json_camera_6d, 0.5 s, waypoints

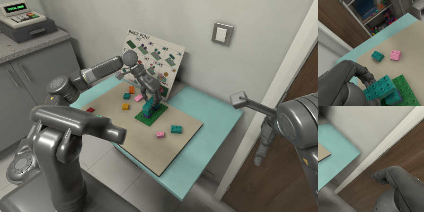R 263 92 458, 1 72 69, 53 -59 61, 96, tips 15 -12 123, 21 106 124, 4 106 125, -13 107 122, -28 104 102. L -39 -21 858, 2 73 69, -87 -33 37, 26, tips 15 -26 124, 23 -66 126, 7 -67 125, -10 -42 56, -22 -42 51. Base. Camera 681, -1 -72 -69
{"right": {"position": [0.263, 0.092, 0.458], "rotation": [-0.849, -0.357, 0.390, 0.529, -0.590, 0.611], "gripper": 0.096, "thumb": [0.015, -0.012, 0.123], "index": [0.021, 0.106, 0.124], "middle": [0.004, 0.106, 0.125], "ring": [-0.013, 0.107, 0.122], "little": [-0.028, 0.104, 0.102]}, "left": {"position": [-0.039, -0.021, 0.858], "rotation": [-0.493, 0.605, -0.626, -0.870, -0.329, 0.367], "gripper": 0.026, "thumb": [0.015, -0.026, 0.124], "index": [0.023, -0.066, 0.126], "middle": [0.007, -0.067, 0.125], "ring": [-0.010, -0.042, 0.056], "little": [-0.022, -0.042, 0.051]}, "base": [0.000, 0.000, 0.000]}

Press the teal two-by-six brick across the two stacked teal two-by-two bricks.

{"right": {"position": [0.263, 0.092, 0.458], "rotation": [-0.849, -0.358, 0.389, 0.529, -0.589, 0.611], "gripper": 0.096, "thumb": [0.015, -0.012, 0.123], "index": [0.021, 0.106, 0.124], "middle": [0.004, 0.106, 0.125], "ring": [-0.013, 0.107, 0.122], "little": [-0.028, 0.104, 0.102]}, "left": {"position": [-0.038, -0.020, 0.876], "rotation": [-0.585, 0.568, -0.579, -0.811, -0.394, 0.432], "gripper": 0.011, "thumb": [0.018, -0.052, 0.116], "index": [0.022, -0.052, 0.122], "middle": [0.006, -0.054, 0.120], "ring": [-0.010, -0.041, 0.056], "little": [-0.021, -0.041, 0.051]}, "base": [0.000, 0.000, 0.000]}
